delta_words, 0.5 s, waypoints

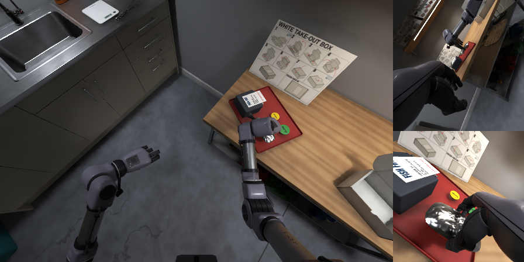R 354 745 302, 3 100 2, 87 -4 49, 66, tips 15 4 125, 24 85 126, 5 86 125, -12 42 56, -27 39 52. L -198 665 138, 14 89 43, -91 29 -30, 31, tips 15 -24 124, 22 -69 125, 5 -70 125, -11 -40 66, -27 -38 59. Base. Head 0 69. Camera 808, 0 93 36, 100 0 0

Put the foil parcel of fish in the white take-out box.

R left 10 up 38 near 11 tipaway 2 ccw 19 tipright 2 close 15t502523499i499490500m500489498r500501499l500501499 L right 1 open 1t500501500i500500500m500500500r500500501l500500500 B500500500 E501500
